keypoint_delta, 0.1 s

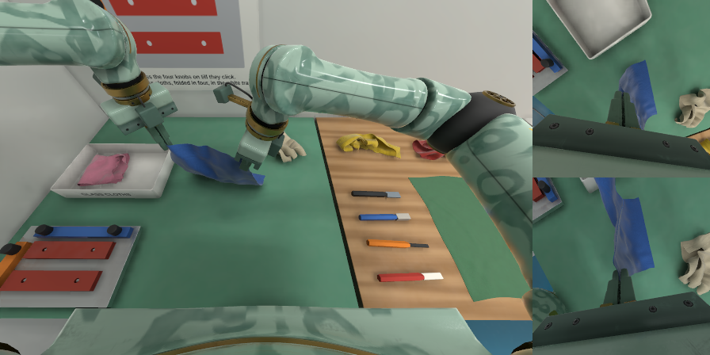R -47 316 259, -34 94 8, 25 0 97, 2. L -244 303 313, 0 100 0, 70 0 71, 2. Base. Head 0 55. Camera 1290, 0 82 57, 100 0 0

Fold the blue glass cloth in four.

R497512485499499495501499504 L496512486504499502497499496 B500500500 E499500
